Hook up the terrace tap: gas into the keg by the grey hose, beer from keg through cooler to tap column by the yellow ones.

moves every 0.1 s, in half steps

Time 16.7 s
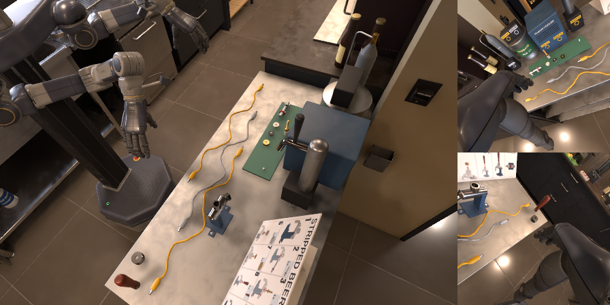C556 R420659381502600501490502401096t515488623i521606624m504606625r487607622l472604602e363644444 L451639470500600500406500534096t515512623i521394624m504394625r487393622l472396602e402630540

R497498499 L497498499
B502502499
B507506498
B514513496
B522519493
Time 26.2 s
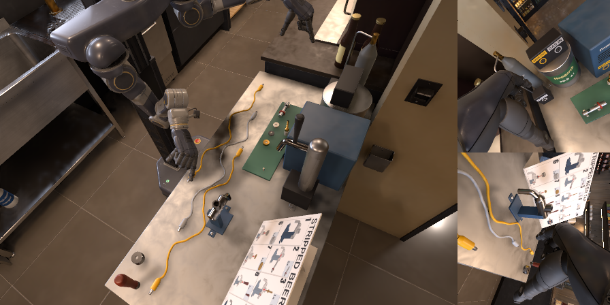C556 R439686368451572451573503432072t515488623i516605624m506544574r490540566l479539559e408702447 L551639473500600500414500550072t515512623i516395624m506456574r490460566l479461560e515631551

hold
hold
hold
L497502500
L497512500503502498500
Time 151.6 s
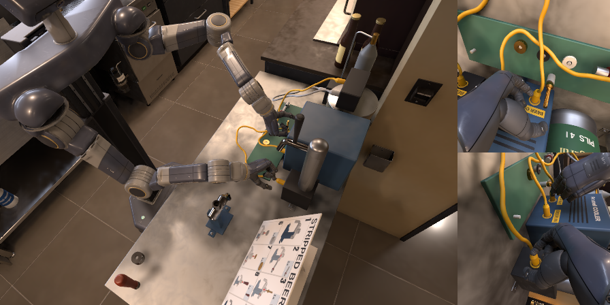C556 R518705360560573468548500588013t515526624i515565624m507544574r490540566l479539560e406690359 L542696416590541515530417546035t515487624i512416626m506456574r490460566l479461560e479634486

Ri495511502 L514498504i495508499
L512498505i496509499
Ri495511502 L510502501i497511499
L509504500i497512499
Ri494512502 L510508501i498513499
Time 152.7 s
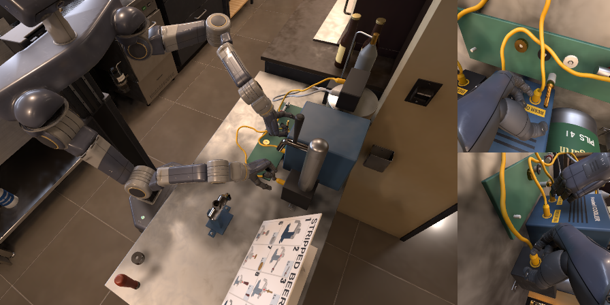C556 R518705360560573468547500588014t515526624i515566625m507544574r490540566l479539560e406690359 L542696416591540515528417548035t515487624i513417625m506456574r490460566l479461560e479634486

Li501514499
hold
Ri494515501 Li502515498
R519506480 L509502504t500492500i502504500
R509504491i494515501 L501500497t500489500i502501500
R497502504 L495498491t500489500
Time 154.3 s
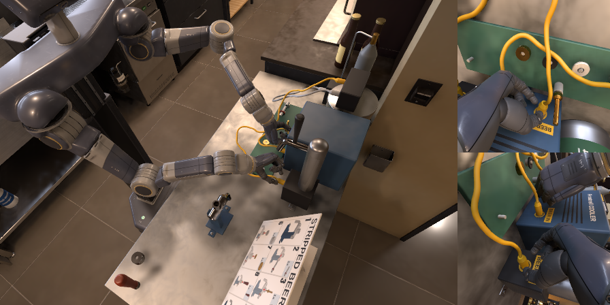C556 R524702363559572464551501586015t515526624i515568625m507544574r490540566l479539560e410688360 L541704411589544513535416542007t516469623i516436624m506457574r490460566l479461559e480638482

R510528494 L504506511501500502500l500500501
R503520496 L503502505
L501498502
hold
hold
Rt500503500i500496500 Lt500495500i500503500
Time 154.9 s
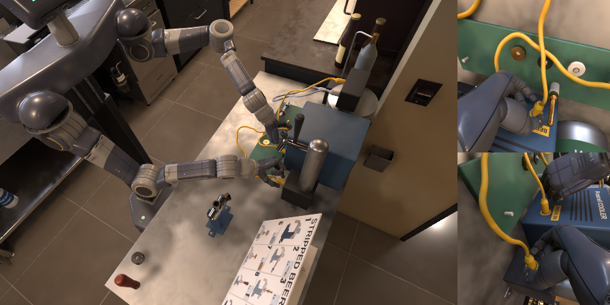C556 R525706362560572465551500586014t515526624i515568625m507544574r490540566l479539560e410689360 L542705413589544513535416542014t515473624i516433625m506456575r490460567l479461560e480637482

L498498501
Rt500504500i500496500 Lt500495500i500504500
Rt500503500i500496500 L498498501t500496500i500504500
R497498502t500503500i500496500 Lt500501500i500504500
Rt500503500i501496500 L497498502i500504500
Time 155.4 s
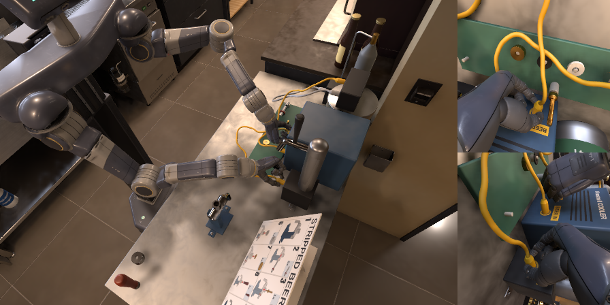C556 R525706362560572465551500586007t515530624i515562625m507544574r490540566l479539560e410689360 L542705413589544513535416542007t515469625i516438625m506456575r490460567l479461560e480637482

R495500503t500504500i501495500 L495500503t500499500i499500500
R493500504t500503499i500496499 Lt501489497i501508497m500500498r500500498l500500499
Rt502513496i502487495m500500498r500501498l500500498 L495498503t502479493i503517493m500500497r500500497l500500497
Rt503522492i504478491m500500497r500500497l501500497 Lt503474490i504523490l501500497
Rt504525490i505477489 Lm500500497r500500497
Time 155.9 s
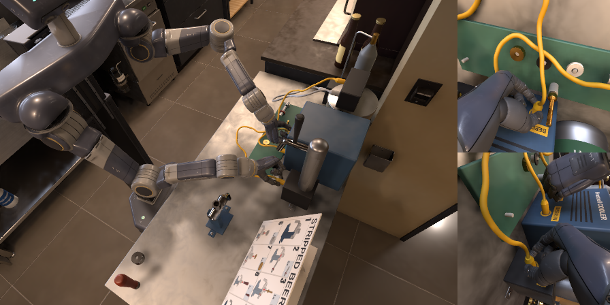C556 R525706363560572464551500586004t515532624i517559625m507544572r490540564l479539558e410689360 L542705413589544513535416542004t515467624i516440625m506456572r490460564l479461557e480637483

Ri504477490m500500497r500500497l501501497 Lm500500497r500500497l501499498
Rt502519494i503482493l500500498 Lt502482494i503517494m500500498r500500498l500500498
R497498502t501506498i502494498m499500500r500501500l500500501 L496498500t501494498i501506498m500500501r500500501l499500500
Rt500499500i501501500m500500502r500500502 Lt500501500i500499500l500501501
R493494504t500498500i501502500 L495496498t500502500i500498500m500500502
R488490507t500497500i500503500 L489490497t500503500i500497500
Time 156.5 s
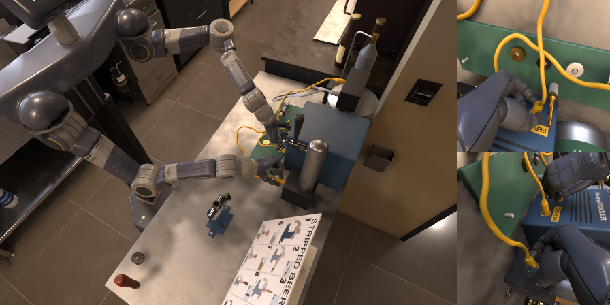C556 R524706363560572465551500586007t514530624i517561625m507544572r490540563l479539557e410689360 L542705413589544513535416542007t515469624i516438625m506456572r491460563l479461556e480637483

R483482510t501496500i500504500 L483482494t500504500i500496500
R476476511t501488500i500513500m500500501r500500501l500500501 L480476493t500513500i499487500m500500501r500500501l500500501
R462466519t501485500i499517500r500500502 L472464495497500502500t500516500i499484500r500500502l500500502
R447456525i499515500m499499502l500500502 L460450502493500504500m500500502
R432446531 L449438515488500507500i500493500l500500502
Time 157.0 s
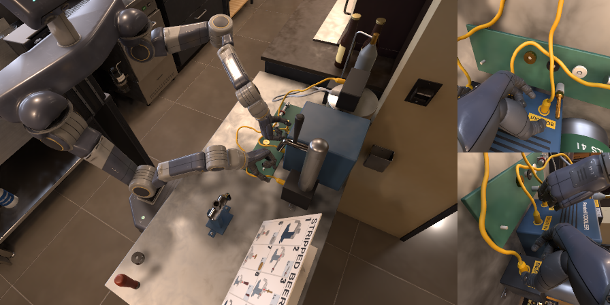C556 R516698368560572465551500586029t515516624i516577625m507544573r490540565l479539559e405693361 L535697412588546512537418544029t514484624i515422625m506456573r491460565l479461558e479633486

R420440533r500500501e472516516 L439432527481498511500r499500501e483470564
R411438529 L438432537476496514500
R411440522 L441436542472496516500
R424450512 L449448540474496515500
R443462504 L462462530479498512500
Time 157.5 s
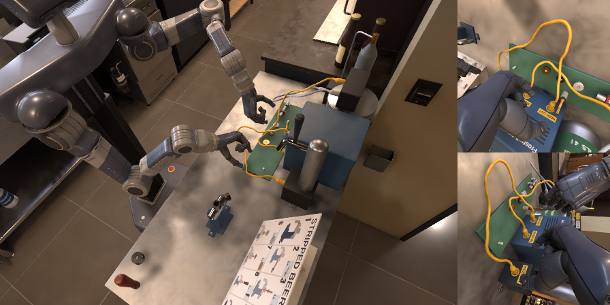C556 R494682375560572465551500586033t515513624i516580625m506543574r490540566l479539560e398697364 L519680421582558502544435562033t514486624i515420625m506456574r490460566l479461559e471629508

R468480500 L479480516488498507500
R489492497
L499498498500500500500
hold
hold
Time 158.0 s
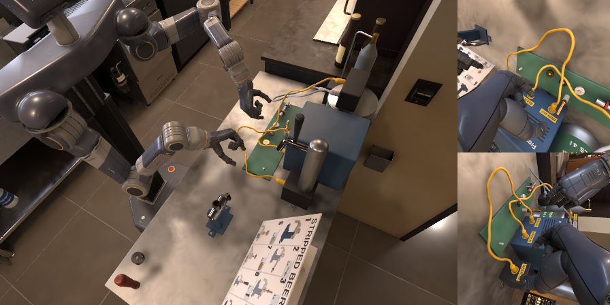C556 R490680375560572465551500586033t515513624i516580625m506543574r490540566l479539560e398697364 L517678423580560499546440565033t514486624i515420625m506456574r490460566l479461559e469630512

hold
hold
hold
L497500499
hold
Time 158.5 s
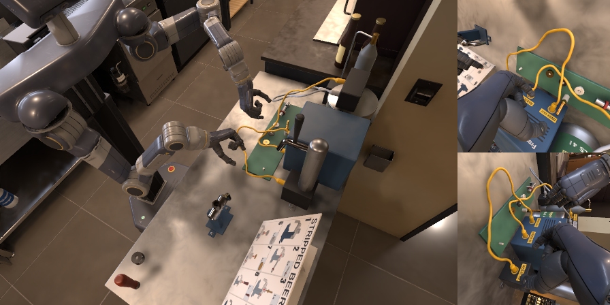C556 R490680375560572465551500586033t515513624i516580625m506543574r490540566l479539560e398697364 L517678423580560499546440565033t514486624i515420625m506456574r490460566l479461559e469629512

hold
hold
hold
hold
hold
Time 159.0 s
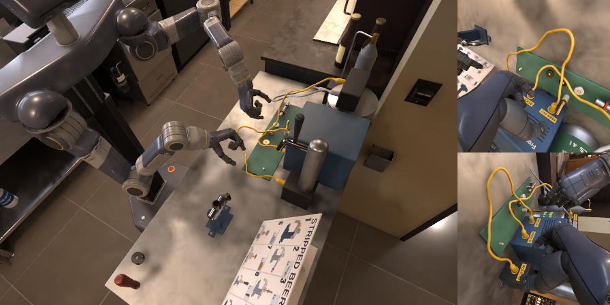C556 R490680375560572464551500586033t515513624i516580625m506543574r490540566l479539560e398697364 L517678423580560499546440565033t514486624i515420625m506456574r490460566l479461559e469630512

done
